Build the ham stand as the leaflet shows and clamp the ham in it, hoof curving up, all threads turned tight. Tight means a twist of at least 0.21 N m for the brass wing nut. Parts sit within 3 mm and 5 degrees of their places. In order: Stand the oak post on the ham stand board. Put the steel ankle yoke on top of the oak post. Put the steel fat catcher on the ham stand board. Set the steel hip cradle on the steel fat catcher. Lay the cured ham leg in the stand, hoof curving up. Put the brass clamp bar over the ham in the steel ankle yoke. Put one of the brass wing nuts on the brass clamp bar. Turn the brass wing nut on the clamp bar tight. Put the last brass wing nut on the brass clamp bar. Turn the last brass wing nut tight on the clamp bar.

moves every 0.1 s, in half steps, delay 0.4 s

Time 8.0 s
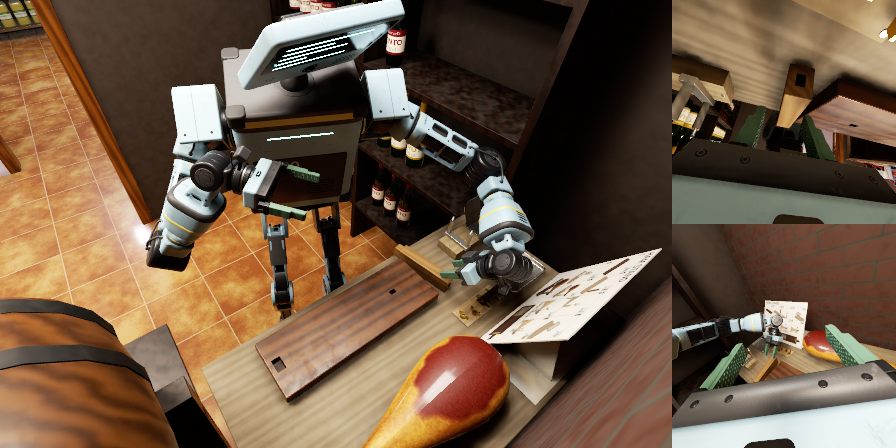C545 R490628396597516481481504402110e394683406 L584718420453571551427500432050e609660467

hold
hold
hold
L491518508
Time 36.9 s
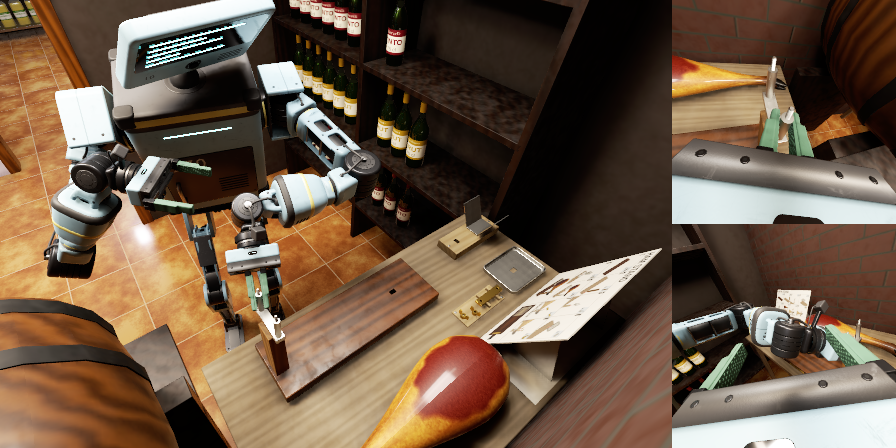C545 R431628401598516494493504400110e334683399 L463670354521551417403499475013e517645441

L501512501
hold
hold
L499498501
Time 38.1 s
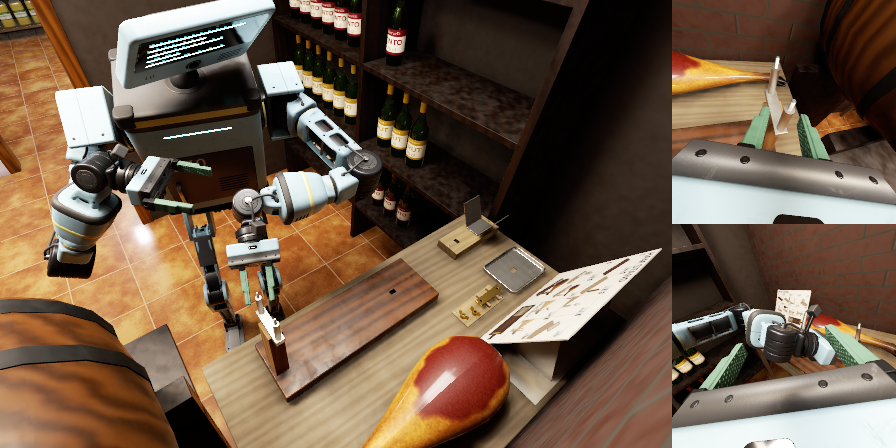C545 R431628401598516494493504400110e334683400 L461669361520551416403499476039e519645442

L516514498
hold
L500500500
Le501492499
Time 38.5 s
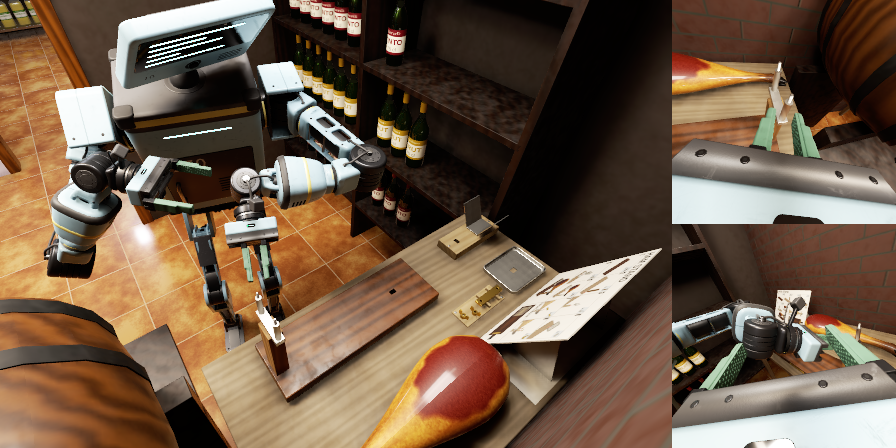C545 R430628402598516494493504400110e334683400 L462664368520552417403499476024e522643445

hold
hold
B500500501
B503503508
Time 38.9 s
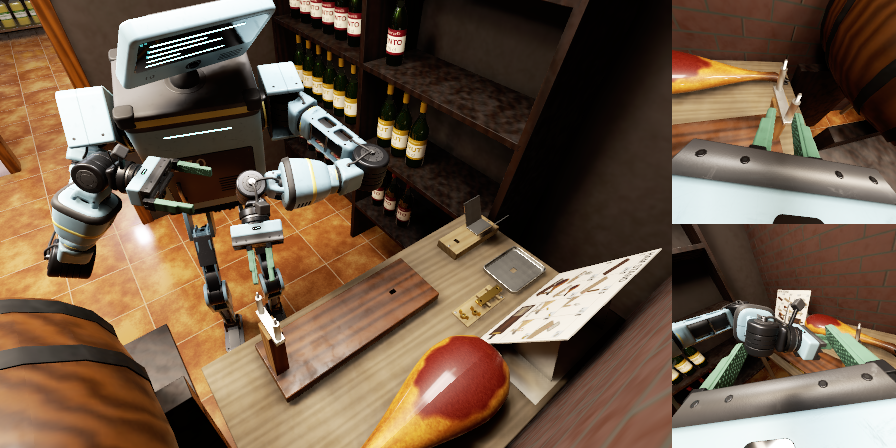C545 R431628401598516494493504400110e334683399 L463665368520552417403499476024e523643445

B507509521
B512517536
L508502497501500501500 B517524549
L507502499 B520528560
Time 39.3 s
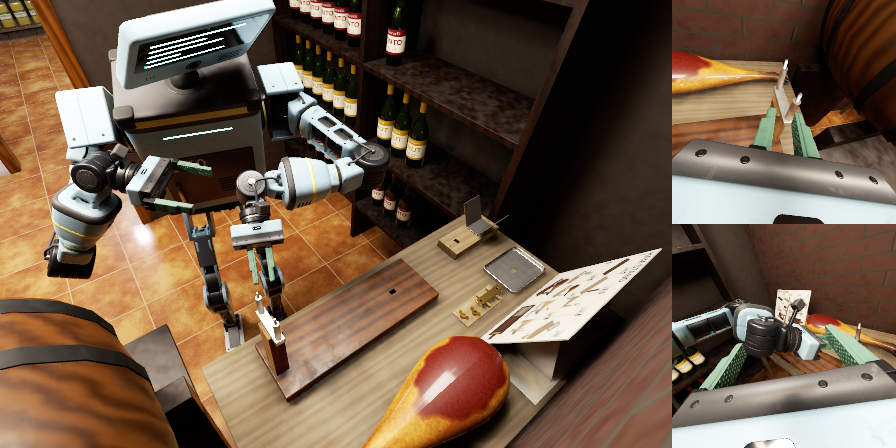C545 R431628402598516494493503400110e336683398 L464665368520552417403499476024e524643446

B522531568
B523534572
B523534572
B522532569
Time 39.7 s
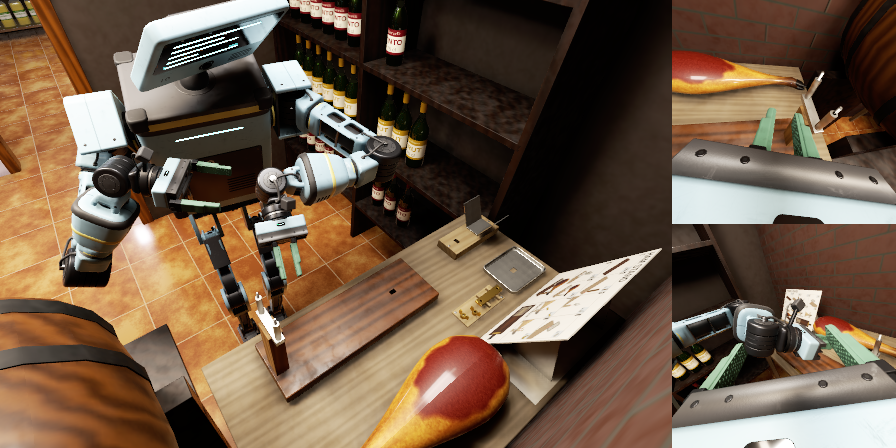C545 R451628403599516506505504400110e360683387 L488665373530552420407499464024e540642460

B520529562
B517525553
B513519542
B509513528
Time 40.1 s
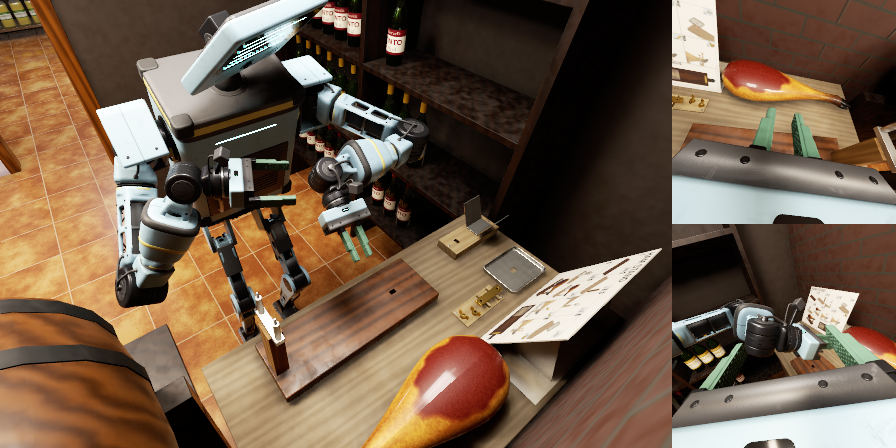C545 R487628412595516527527504404110e401683377 L529665391546552429416499445024e561642487

B504506513
hold
hold
hold
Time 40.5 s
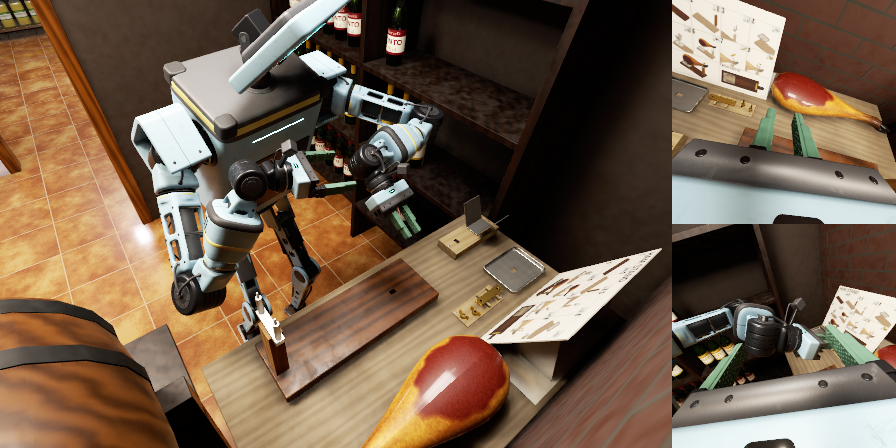C545 R510628422590517541541504409110e427683375 L555665408556553436425499433024e571642505

hold
hold
hold
hold
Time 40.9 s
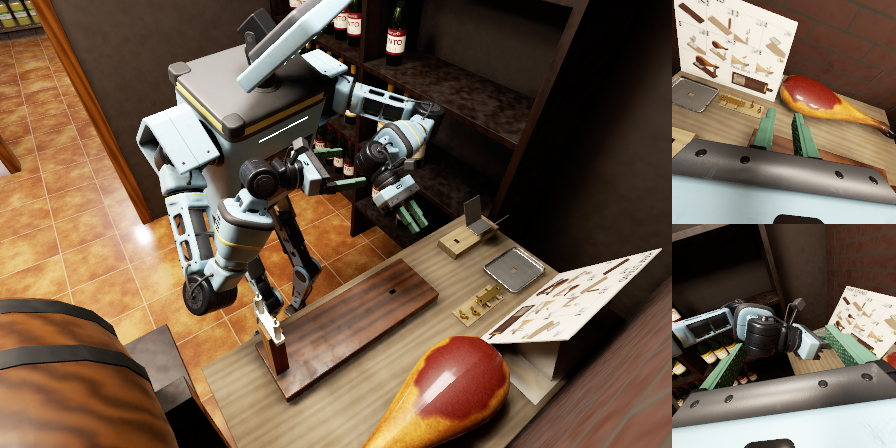C545 R510627423589516542542503409110e427683375 L556665409557552437426499433024e571642506

L519516507503502501500
L542536514505502503500
L561552520506504505500
L571560524506506506500
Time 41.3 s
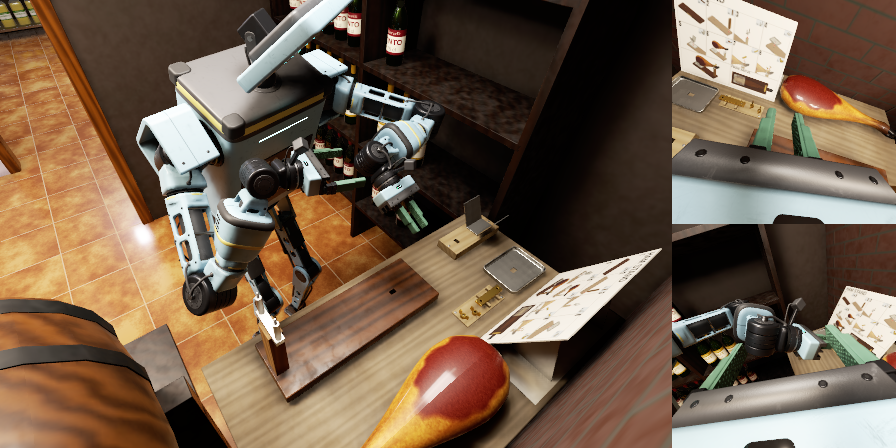C545 R511628423589516542542504409110e427683375 L556665409557552437426499432024e571642506

L574564527508506506500
L574564527508506506500
L576564526508506506500
L577564526508504506500
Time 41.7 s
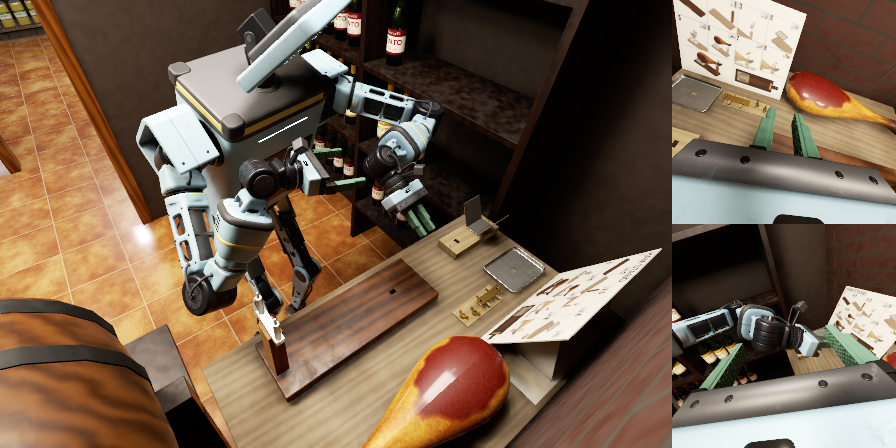C545 R511628423589516542542504409110e427683375 L566674413554556438425500434024e573645517

L576564528508504506500
L576566528508506506500
L576564528508506504500
L576564528508504504500
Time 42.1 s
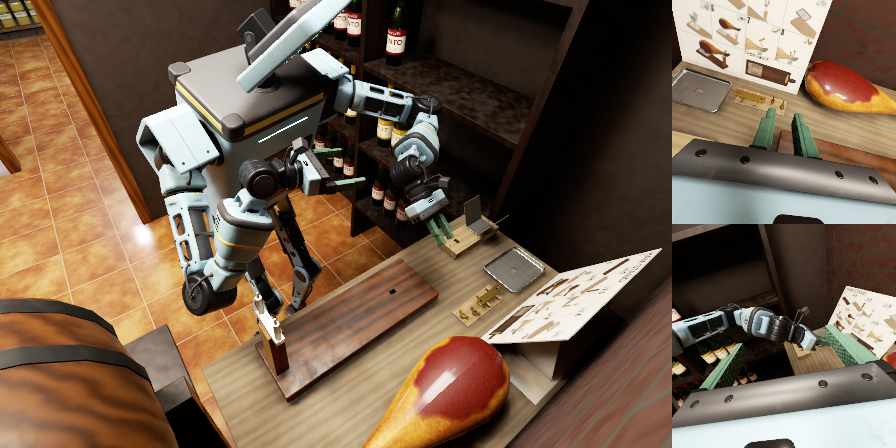C545 R511628423589516542542504409110e427683375 L583688418549562439422500437024e573647528

L574564529508504506500
L574564529508504506500
L574562529506504506500
L570560528506504506500
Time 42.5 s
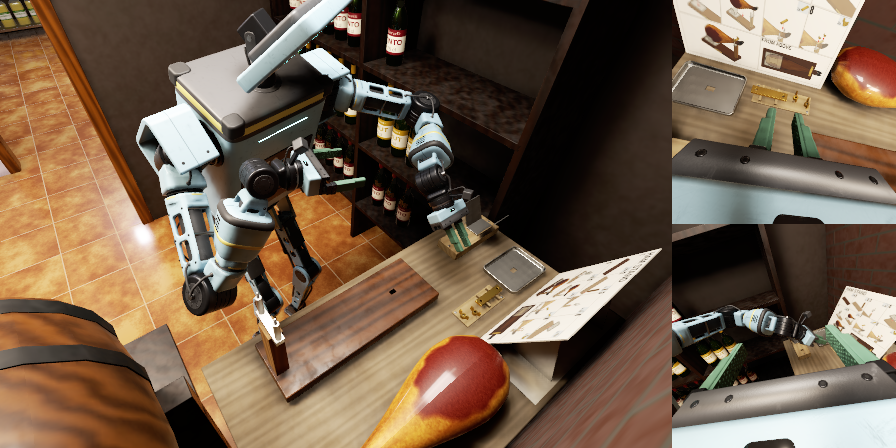C545 R511628423589516542542503409110e427683375 L599702425544568441420501440024e573649533

L557548522506504505500
L540534514505504503500
L521518508
hold
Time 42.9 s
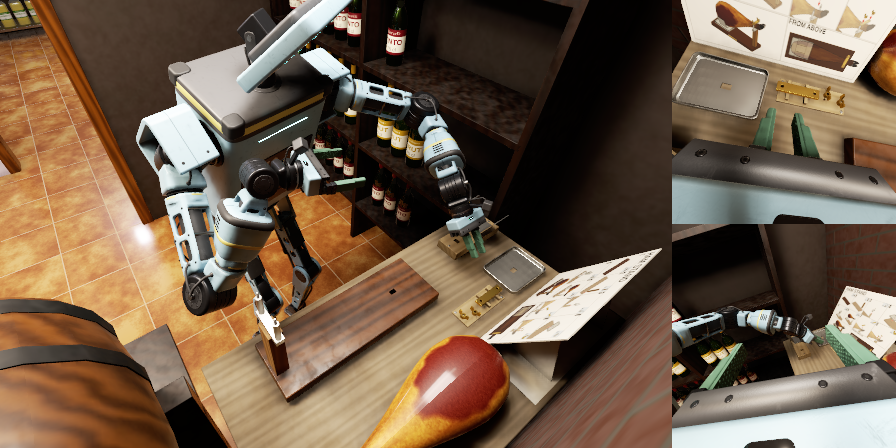C545 R511628423589516542542503409110e427683375 L616716431539573444418500443024e573649531

hold
hold
hold
hold
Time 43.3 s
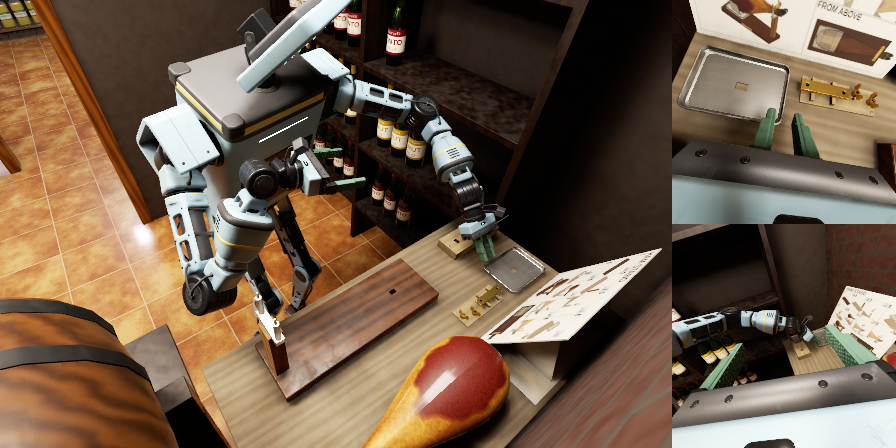C545 R511628423589516542542503409110e427683375 L623722434536575445417500445024e573650529

hold
L503520497
L505540490
L507546483
L512536479
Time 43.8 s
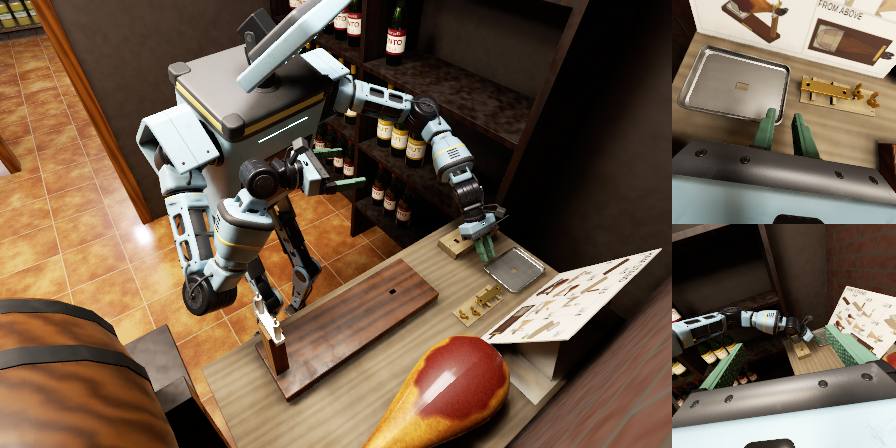C545 R511628423589516542542504409110e427683375 L623722434536575445417500445024e573650529

L513530481
L513524481
L507514489
L503506497
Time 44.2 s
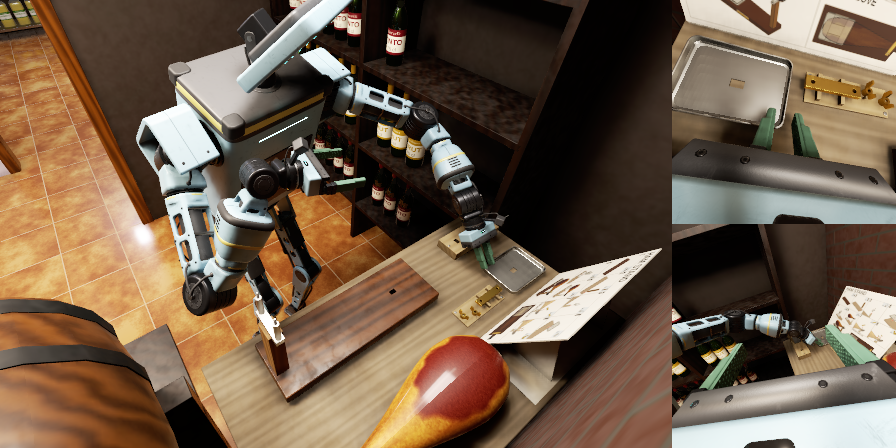C545 R511628423589516542542504409110e427683375 L625730431536575445417500445024e571655522

hold
L500500500500500500476
hold
hold
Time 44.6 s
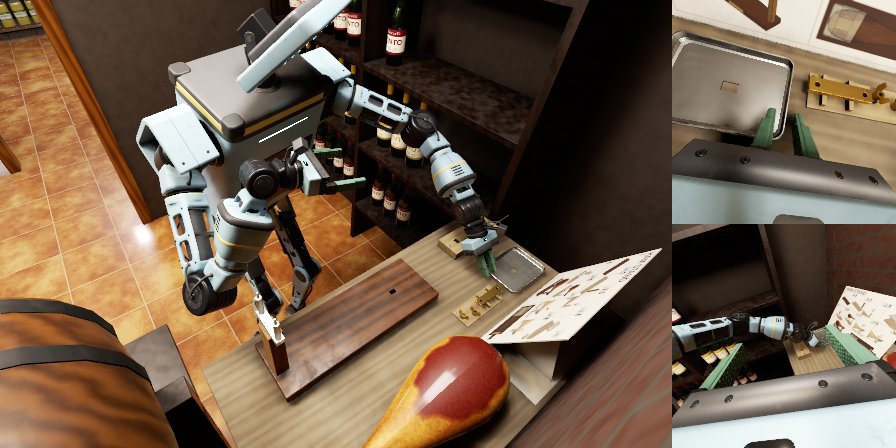C545 R511628423589516542542503409110e427683375 L626734428536575445417500445024e570657517

hold
hold
hold
L500476500
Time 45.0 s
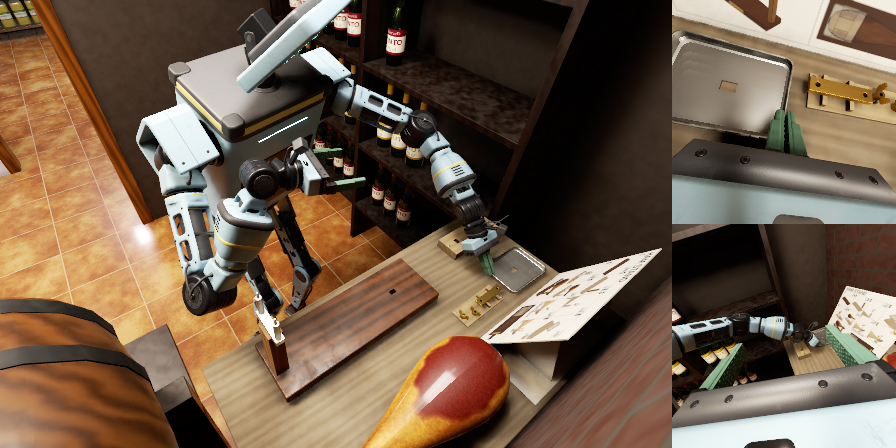C545 R511628423589516542542504409110e427683375 L626734428536575445417500445002e570657517

L494454500500500500500
L468448493
L437460486e510474526
L413472484
L402480483
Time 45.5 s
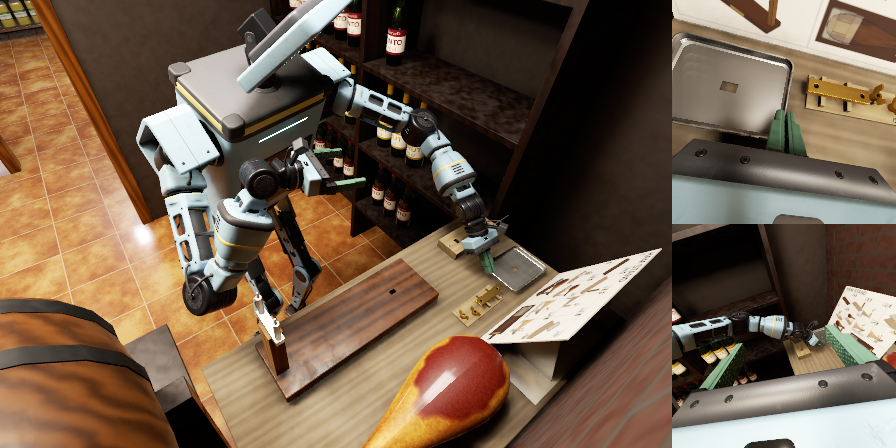C545 R511628423589516542542503409110e428683375 L625728428536575445417500445002e571654519

L397490478500498500500
L399492471
L400492469
L400494469
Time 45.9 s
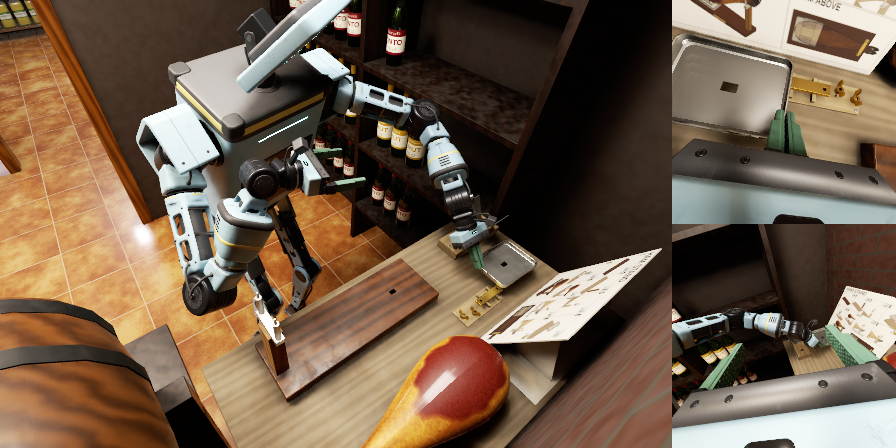C545 R511628423589516542542504409110e427683375 L609723425537575445417500444002e572652525

L400494469
L398496470
L400494471
L399496471500500500500
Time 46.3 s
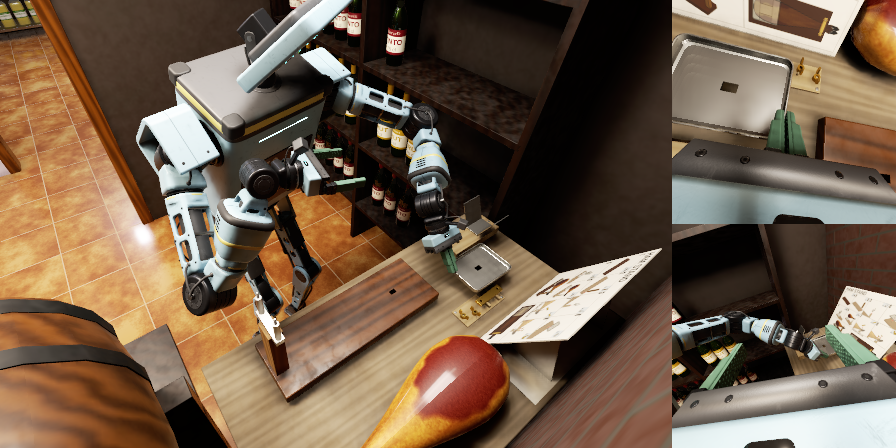C545 R511628423589516542542504409110e427683375 L587721419537575446418500443002e571656522

L400498471
L400498469
L400500469e472520438
L400500471e469520436
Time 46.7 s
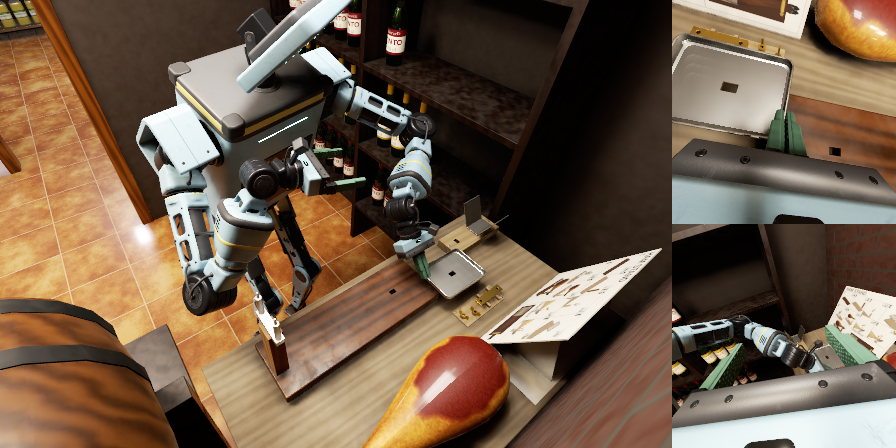C545 R511628423589516542542504409110e427683375 L565721412537575446418500443002e568661514

L402500470499500498500e463522436
L405502473
L424500478
L445502484500500500500
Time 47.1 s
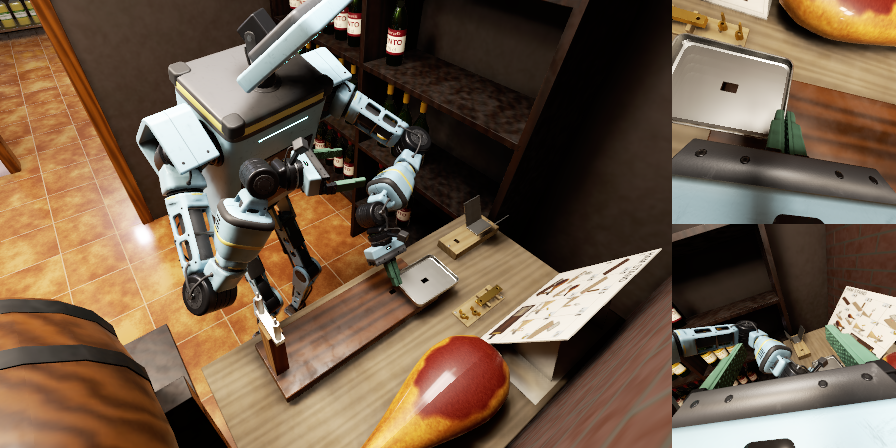C545 R511628423589516542542503409110e427683375 L543720406537575446418500443002e562665501

L472500492
hold
L500500500
hold
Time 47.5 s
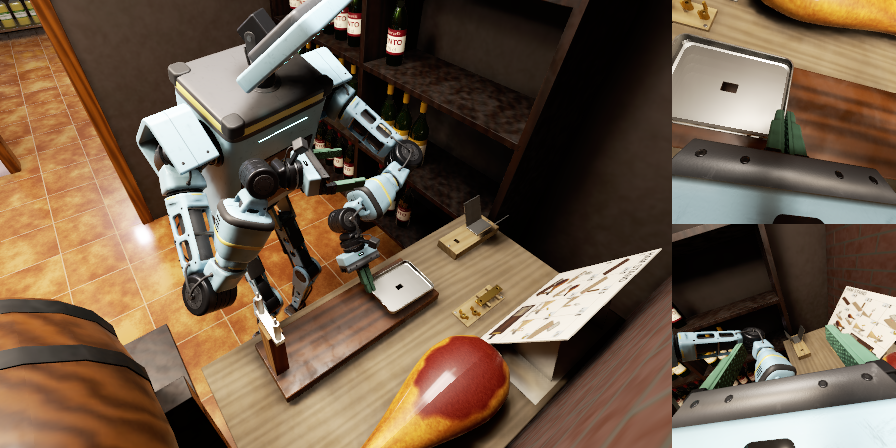C545 R511628423589516542542504409110e427683375 L526721401538575446418500443002e554670490

hold
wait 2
L496506501503498495500
L492514501505498494500
L492522501
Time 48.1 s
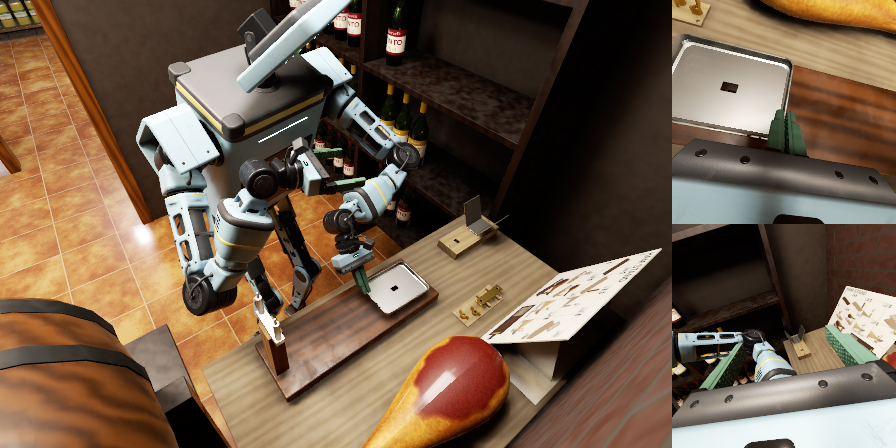C545 R511628423589516542542504409110e427683375 L525721400538575446418500443002e553670490

L498522501501500497500
L501514502
hold
hold
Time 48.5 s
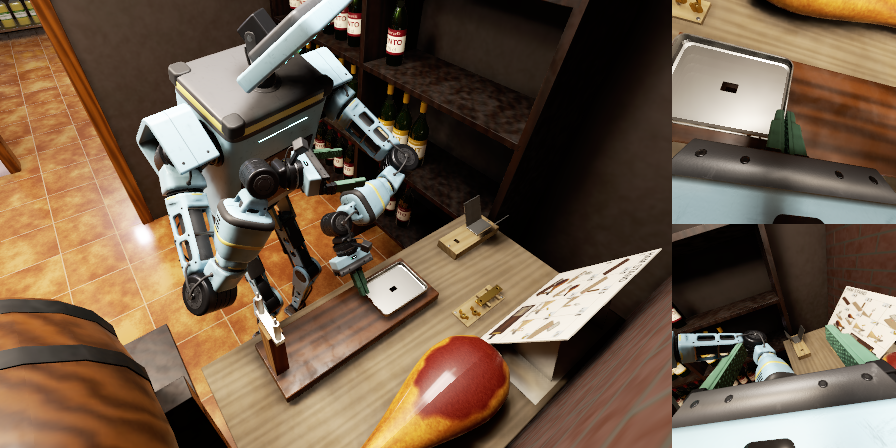C545 R511628423589516542542504409110e427683375 L524724400539575447418503443002e551671488

L502502499
L506504498500500500522
L504506501
hold
hold
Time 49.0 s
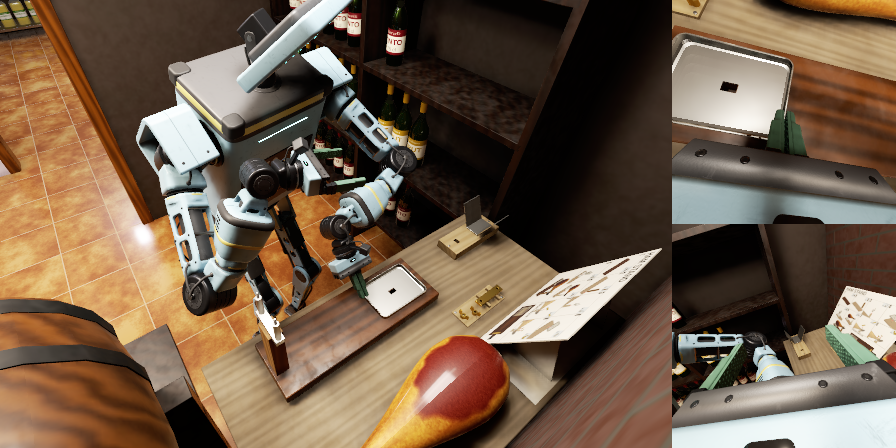C545 R511628423589516542542503409110e427683375 L524726400540575447418503442002e551672488

L501500502
L496486508
L490466514
L486450517
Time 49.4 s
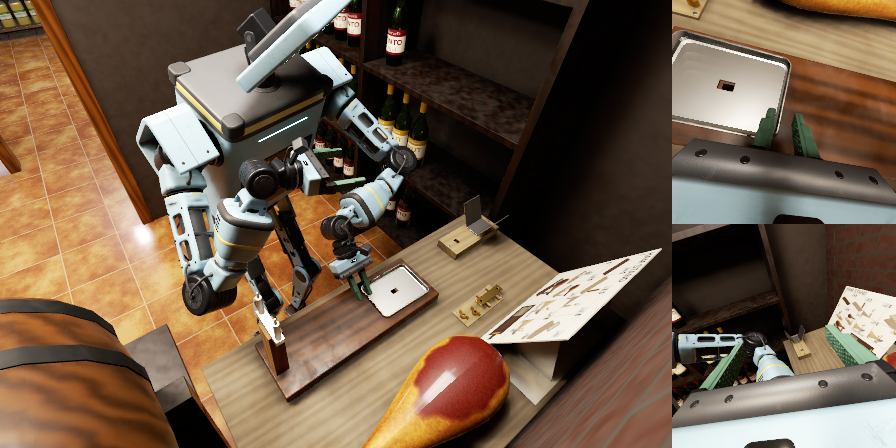C545 R511628423589516542542504409110e427683375 L524726400540575447418503443024e551672488

L487446519
L488454516
L491466511
L494482506
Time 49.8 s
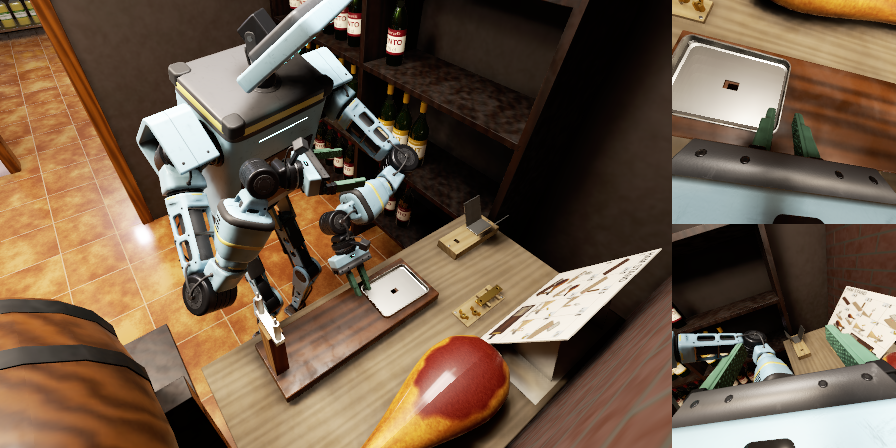C545 R511628423589516542542504409110e427683375 L523720403540575447418503443024e553670489

L499494503
hold
hold
L519500519498500501508
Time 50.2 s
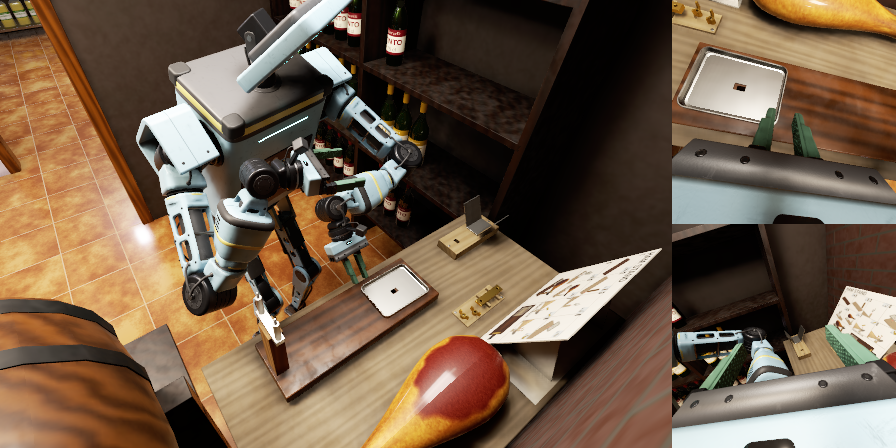C545 R511628423589516542542504409110e427683375 L520712405540575447418503442024e554668488

L541498542497498499522
L561498560497498497500
L572496569495498497514
L576496573495498497500
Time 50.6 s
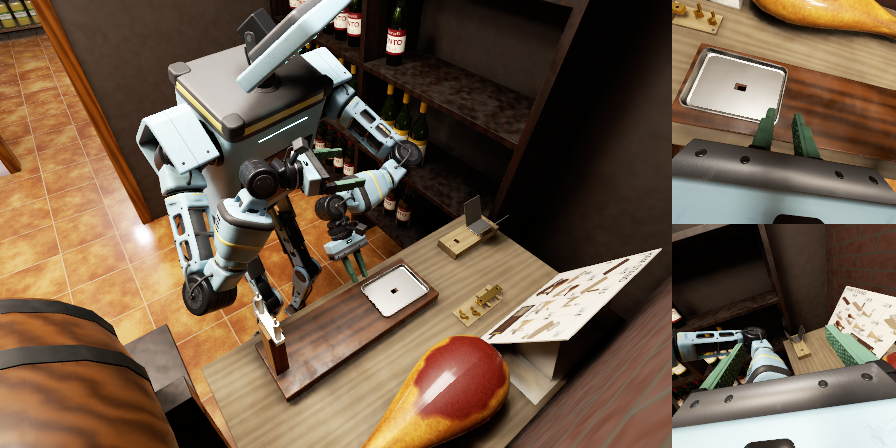C545 R511628423589516542542504409110e427683375 L522712407540575447418503442032e555667490

L576496573495500497514
L576496574495500497500
L576496574495498497507
L576498574495498497500
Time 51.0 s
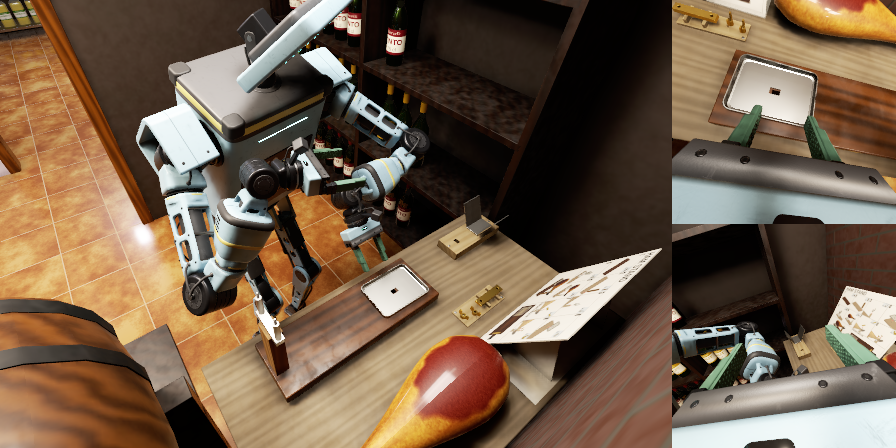C545 R511628423589516542542504409110e427683375 L537711421542572445419503441060e565664509

L576498572494498495507e507460609
L576496573494498495500
L577496572495498497506
L576498574497498497500
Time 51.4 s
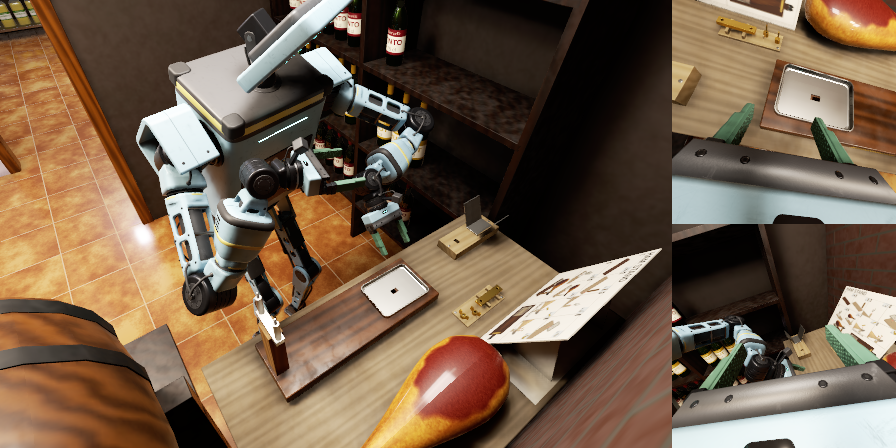C545 R511628423589516542542504409110e427683375 L553710438544569443420502440080e570658534

L576496574495498497507
L576496573495498497500
L578498574495498497507
L577498572494500495500
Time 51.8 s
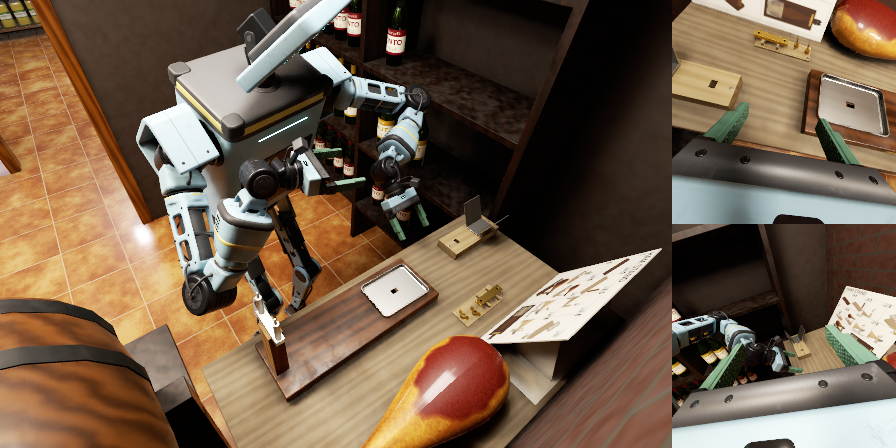C545 R511628423589516542542504409110e427683375 L570710454547566441421502439093e568649556

L578498574494500495500
L576498574495498497500
L576498573495498497500
L576498573497498497500
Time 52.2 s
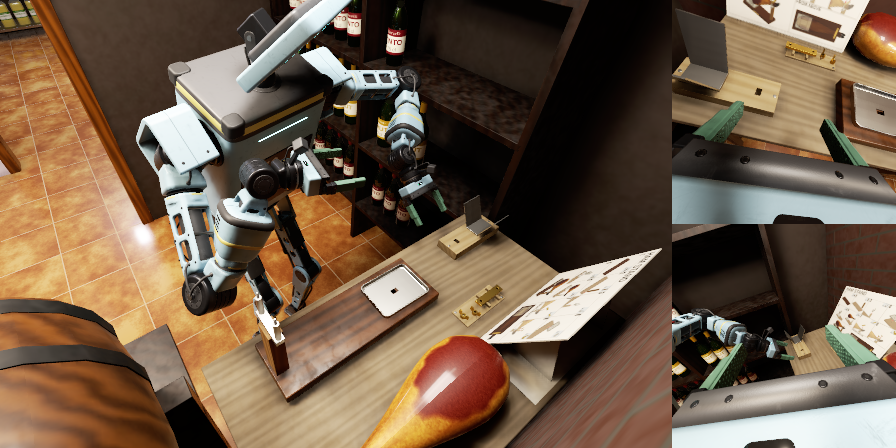C545 R511628423589516542542504409110e427683375 L587709470548562439421501439107e561641574

L572498569497498497500
L557498555
L542500539497500499500
L524498522
